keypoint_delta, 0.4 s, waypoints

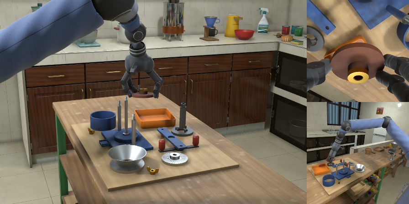R -33 439 1504, 10 94 32, -94 -1 33, 76, tips 0 -53 176, 15 49 178, -15 42 178. Base. Camera 616, 1 30 95, 100 -2 0

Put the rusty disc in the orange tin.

R541578600497499484540500506t500528495i500474495m500484496 B500500500
